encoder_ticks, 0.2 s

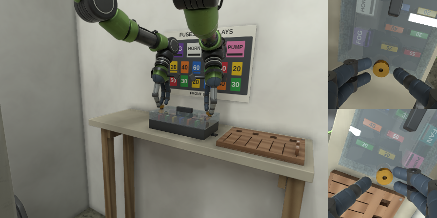R joints -14 35 43 -10 -113 -17, 590 -114 951, 5 3 -100, 87 49 6, 30, tips 0 -24 145, 12 23 147, -12 23 147. L joints -11 35 43 11 -112 19, 590 107 951, 7 1 -100, -99 -12 -7, 30, tips 0 24 146, 12 -23 147, -12 -23 146. Torso joints 834. Base. Camera -151 -390 1118, 82 53 -22, 55 -84 1
1893,2442,2540,1934,765,1856,30,0,-24,145,12,23,147,-12,23,147,1925,2445,2535,2176,774,2264,30,0,24,146,12,-23,147,-12,-23,146,834,0,0,2048

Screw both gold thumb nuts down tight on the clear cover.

1861,2397,2617,1735,849,1484,29,0,-23,145,12,22,147,-12,22,147,1957,2395,2622,2370,860,2633,30,0,24,145,12,-23,147,-12,-22,146,834,0,0,2048
